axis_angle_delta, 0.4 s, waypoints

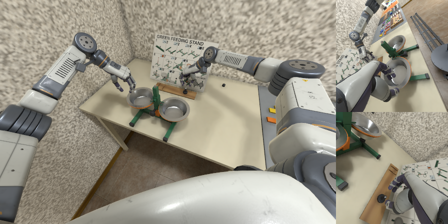R 659 -301 936, 0 0 -100, 62 78 0, 29, tips 15 25 124, 24 69 125, 7 69 125, -10 40 66, -21 39 59. L 604 55 1024, 0 0 -100, 30 95 0, 30, tips 15 -24 125, 24 -70 125, 7 -70 125, -10 -40 66, -21 -39 60. Base. Head -16 52. Camera 122 -21 1412, 59 -17 -79, -28 -96 0

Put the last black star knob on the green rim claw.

right position: 0.1 0.0 -5.1; rotation: 0.28 0.96 0.04 0.5; gripper: 3.0; thumb: 0.0 0.0 0.0; index: 0.0 0.0 0.0; middle: 0.0 -0.1 0.0; ring: 0.0 0.0 0.0; little: 0.0 0.0 0.0
left position: 0.0 0.0 0.0; thumb: 0.0 0.0 0.0; index: 0.0 0.0 0.0; middle: 0.0 0.0 0.0; ring: 0.0 0.0 0.0; little: 0.0 0.0 0.0
base: 0.0 0.0 0.0
